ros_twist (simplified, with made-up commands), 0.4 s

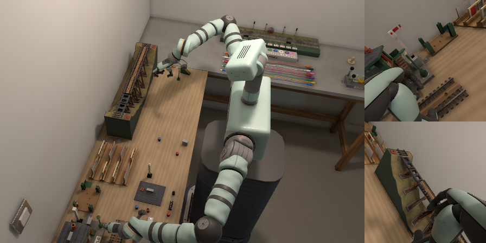R 432 -261 233, 0 0 -100, 97 26 0, 27, tips 13 12 90, 13 67 91, 6 37 62. L 457 482 29, 0 -17 -99, -100 0 0, 27, tips 13 -12 90, 13 -67 92, 5 -37 62. Base. Camera 189 982 1394, 6 -64 -76, -98 -18 7

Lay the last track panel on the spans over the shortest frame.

right_twist: {linear: {x: 0.000, y: 0.000, z: 0.000}, angular: {x: 0.00, y: 0.00, z: 0.00}}
right_gripper: {position: 0.027}
right_thumb: {thumb_x: 0.000, thumb_y: 0.000, thumb_z: 0.000}
right_index: {index_x: 0.000, index_y: 0.000, index_z: 0.000}
right_middle: {middle_x: 0.000, middle_y: 0.000, middle_z: 0.000}
left_twist: {linear: {x: 0.001, y: 0.008, z: -0.037}, angular: {x: 0.00, y: 0.00, z: 0.00}}
left_gripper: {position: 0.027}
left_thumb: {thumb_x: 0.000, thumb_y: 0.000, thumb_z: 0.000}
left_index: {index_x: 0.000, index_y: 0.000, index_z: 0.000}
left_middle: {middle_x: 0.000, middle_y: 0.000, middle_z: 0.000}
cmd_vel: {linear: {x: 0.000, y: 0.000}, angular: {z: 0.000}}
